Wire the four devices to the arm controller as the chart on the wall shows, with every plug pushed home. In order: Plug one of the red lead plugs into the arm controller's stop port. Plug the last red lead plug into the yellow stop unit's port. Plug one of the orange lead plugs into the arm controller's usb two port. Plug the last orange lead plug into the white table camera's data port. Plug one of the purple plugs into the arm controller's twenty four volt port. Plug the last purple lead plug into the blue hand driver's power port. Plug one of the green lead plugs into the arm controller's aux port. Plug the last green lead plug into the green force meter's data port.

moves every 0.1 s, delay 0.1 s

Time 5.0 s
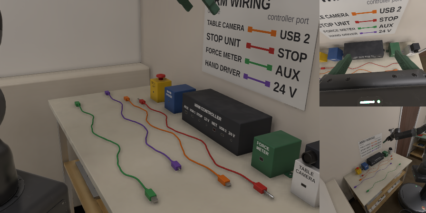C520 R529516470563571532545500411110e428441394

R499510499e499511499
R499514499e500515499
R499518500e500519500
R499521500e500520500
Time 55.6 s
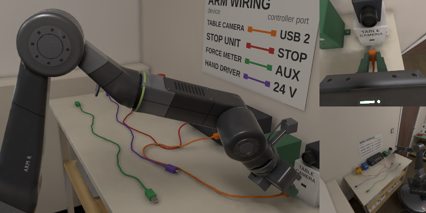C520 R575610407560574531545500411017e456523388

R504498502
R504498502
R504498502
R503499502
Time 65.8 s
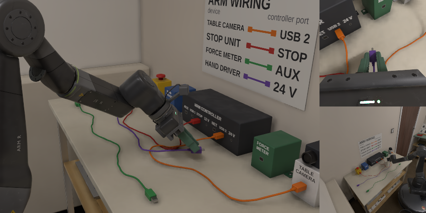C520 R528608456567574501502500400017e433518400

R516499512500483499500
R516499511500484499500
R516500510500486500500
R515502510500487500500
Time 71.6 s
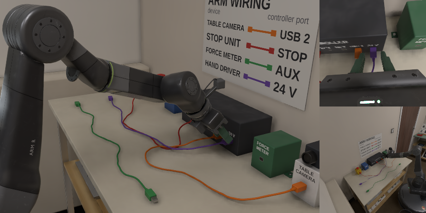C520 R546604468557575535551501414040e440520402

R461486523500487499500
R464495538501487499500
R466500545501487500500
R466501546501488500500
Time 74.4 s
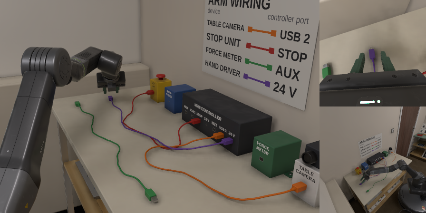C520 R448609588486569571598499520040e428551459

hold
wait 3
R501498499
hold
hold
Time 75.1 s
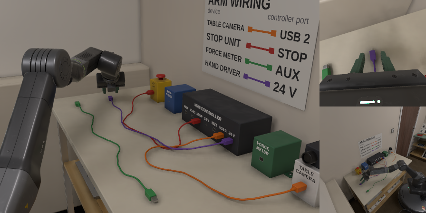C520 R448609589486569571598499520040e428551459

R499504501500498500500
R498509503500497501500
R499513504500496501500
R499513504500496500500
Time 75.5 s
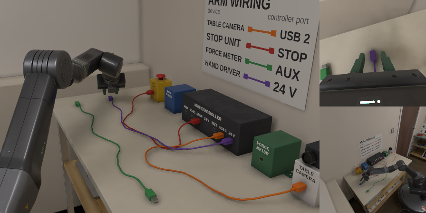C520 R448612590483569571597500523040e429554461

R498512504500496500500
R498509504500496500500
R500506502
R500501500
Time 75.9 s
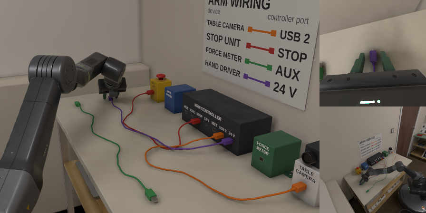C520 R447617592479569569596500529040e430557464

hold
hold
R500499499500500500460
hold
hold
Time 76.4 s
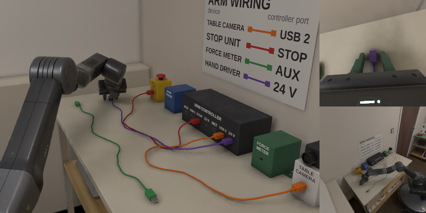C520 R447617592479569569596500529040e430558464

hold
hold
hold
R501498498
R504494495500504500500
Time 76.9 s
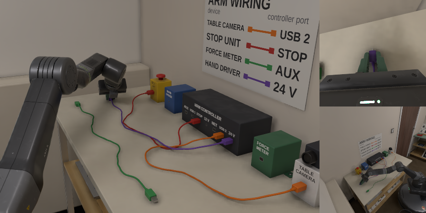C520 R447617592479569569596500529017e430558464

R508489492500508500500
R510484489501510500500
R513483487500512500500
R514481486500514500500
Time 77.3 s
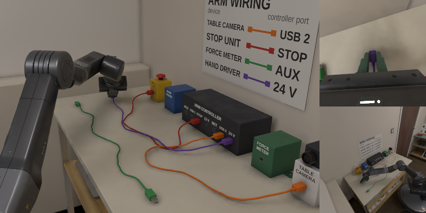C520 R452611588489569572599500514017e429551459

R514482485500514500500
R516483483500515500500
R518486482500516500500
R520491479500517500500
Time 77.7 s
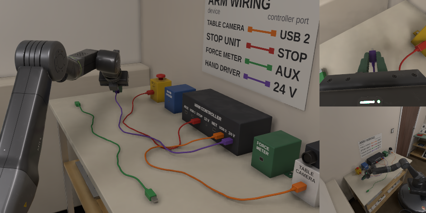C520 R458605582504569573600501494017e427545454

R522496476500518500500
R523498474500518499500
R523499474500519499500
R523499474500519500500
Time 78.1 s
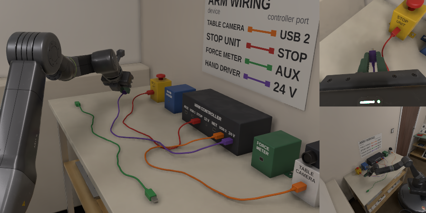C520 R469603570526569568593500464017e426538446

R523499474500519500500
R524499473500519500500
R523499473500519500500
R523499473500519500500
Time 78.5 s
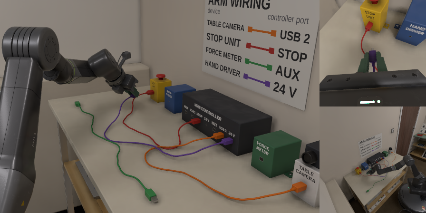C520 R478603560542569559581500442017e426536442

R524500474500519500500
R524504480500518500500
R523507488500516500500
R523511497500514500500
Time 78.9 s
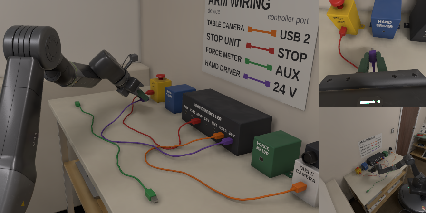C520 R490605550558569544560500420017e428536442

R522513502500513500500
R519512504500511500500
R514509505500508500500
R507504502
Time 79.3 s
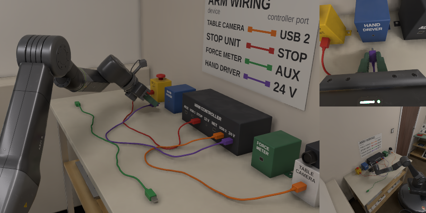C520 R498611552564569533546500411017e431543450

R502500500
hold
hold
R500500499
hold
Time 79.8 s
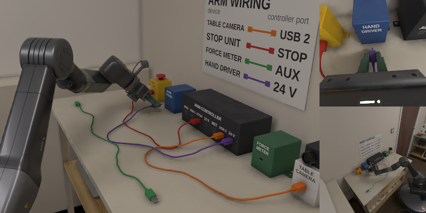C520 R499611552564569533545500411017e432543451

R501499500
R503498500
R504497500500500499500
R504497501
R504497501
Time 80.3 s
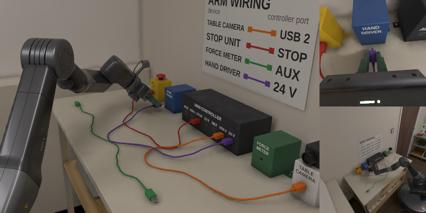C520 R500610553565569533545500411017e432544451

R504497500
R504497500
R504497501
R505497501
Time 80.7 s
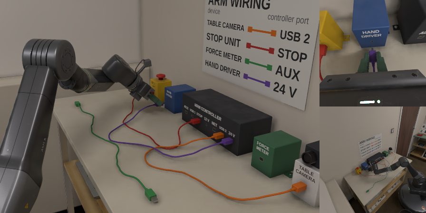C520 R502610553565569533545500411017e433545452

R504497501
R504497501
R504498501
R504499501
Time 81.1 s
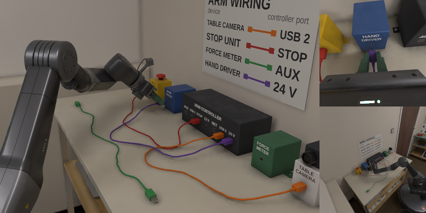C520 R504609554565569533545500411017e434545452

R504500501
R504501501
R505500501
R505499501
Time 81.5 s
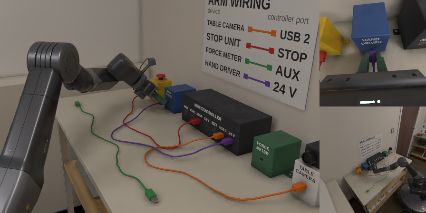C520 R506609555565569533545500411017e435547453

R505500501
R505500502
R506500502
R507500503
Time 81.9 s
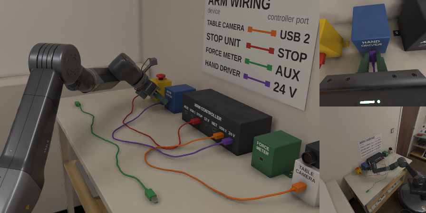C520 R507609555565569532545500411017e436548454

R508500503
R507500503501500499500
hold
hold
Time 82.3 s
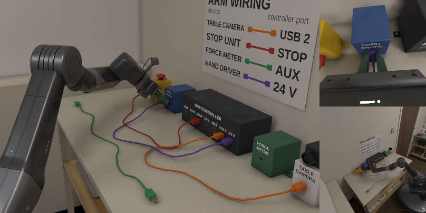C520 R508609556565569532545500411017e436549455

R502499500
R499499499
R499499499
hold
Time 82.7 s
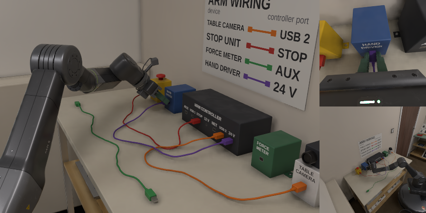C520 R508609556565569533545500411017e436548454

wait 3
R499499499
R498499499
hold
hold
R500499499
hold
hold
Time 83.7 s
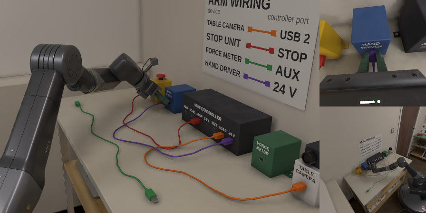C520 R508609556565568533545500411017e436548454

hold
R499499499500500500523
hold
hold
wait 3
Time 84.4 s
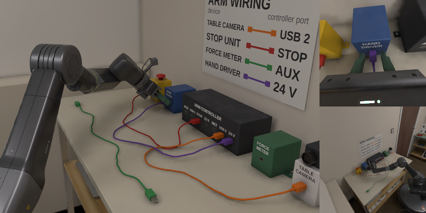C520 R508609556565568533545500411040e436548454

R498497498500499500500
R492493496500496500500
R485488494500492500500
R479483492500488500500
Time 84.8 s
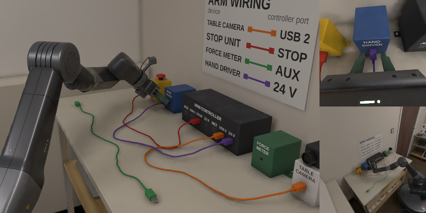C520 R504606555563568537551500414040e434544451

R474482493500486500500
R470484495500485501500
R467489499499484501500
R464494504499483500500
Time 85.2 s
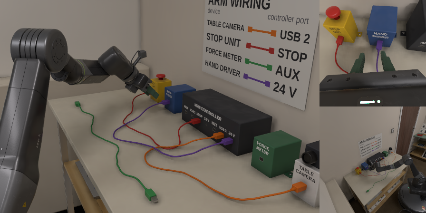C520 R493600553554569548567500426040e431537443

R461499508500482500500
R460501510500482500500
R460501509500482500500
R460502509499482501500
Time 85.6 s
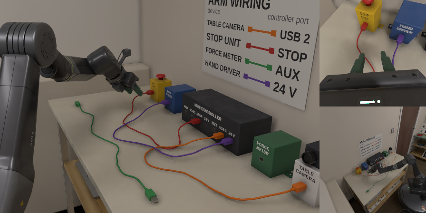C520 R474600557537569562586499450040e425532437

R461501509499482501500
R460501509500482501500
R460501508500482500500
R460501508500482500500
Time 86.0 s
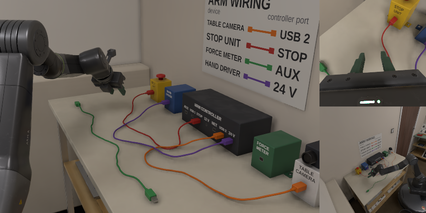C520 R458601561521570569596499472040e422531436

R460502509499482501500
R459502508499482501500
R459503508500483500500
R459505507500483500500
